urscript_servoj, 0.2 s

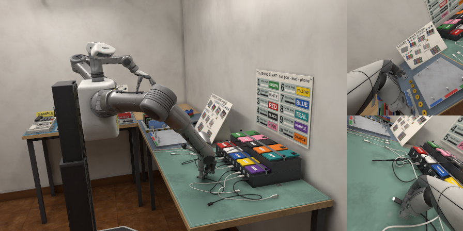R joints 76 85 -118 105 -49 16 137, 491 -340 8, -18 3 -98, 75 65 -12, 0, tips 19 44 123, 19 58 124, 7 47 75, -11 43 67. L joints 78 139 -73 129 -70 52 -169, 356 448 333, 0 0 -100, -100 0 0, 104, tips 9 10 133, 25 -112 135, 6 -113 135, -11 -113 131. Torso joints 712. Base. Camera 87 -1536 633, 22 95 -24, 97 -24 -5
servoj([1.3209, 1.4761, -2.0618, 1.8321, -0.8614, 0.2745, 2.3933]) # right
rq_move(255) # right
set_thumb([0.019, 0.044, 0.123]) # right
set_index([0.019, 0.058, 0.124]) # right
set_middle([0.007, 0.047, 0.075]) # right
set_ring([-0.011, 0.043, 0.067]) # right
servoj([1.3546, 2.4184, -1.2716, 2.2464, -1.2274, 0.9076, -2.9569]) # left
rq_move(0) # left
set_thumb([0.009, 0.010, 0.133]) # left
set_index([0.025, -0.112, 0.135]) # left
set_middle([0.006, -0.113, 0.135]) # left
set_ring([-0.011, -0.113, 0.131]) # left
set_torso([0.712])
set_base([0.000, 0.000, 0.0000])

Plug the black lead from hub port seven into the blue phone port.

servoj([1.3941, 1.5051, -2.0879, 1.8560, -0.8868, 0.3185, 2.4327]) # right
set_thumb([0.020, 0.051, 0.120]) # right
set_index([0.021, 0.053, 0.121]) # right
set_middle([0.007, 0.047, 0.073]) # right
set_ring([-0.011, 0.044, 0.065]) # right
servoj([1.3550, 2.4193, -1.2724, 2.2468, -1.2271, 0.9072, -2.9578]) # left
set_base([0.000, 0.000, 0.0001])
